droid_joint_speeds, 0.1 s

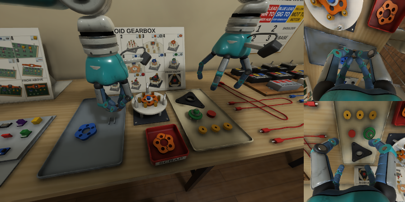R joints 74 68 -79 114 87 -77 17, 419 -274 138, 0 0 -100, 71 70 0, 91, tips 0 -54 124, 51 0 124, 0 50 123, -49 0 123. L joints 77 28 -77 103 -101 86 -30, 380 40 112, 0 0 -100, -48 -88 0, 11, tips 0 11 121, 14 0 121, 0 -14 122, -13 0 122. Torso joints 460. Base. Head -10 38. Camera 162 -15 285, 77 -14 -62, -18 -98 0

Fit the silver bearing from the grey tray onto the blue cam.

[-0.01, 0.01, 0.00, 0.02, -0.01, 0.00, 0.00, 0.41, 0.000, 0.019, 0.000, -0.038, 0.000, 0.000, 0.000, -0.032, 0.000, 0.042, 0.000, -0.001, 0.26, -0.49, 0.03, -0.85, 0.07, -0.04, -0.84, 1.00, 0.000, 0.000, 0.000, 0.000, 0.000, 0.000, 0.000, 0.000, 0.000, 0.000, 0.000, 0.000, 0.000, 0.000, 0.000, 0.00, 0.00, 0.00]
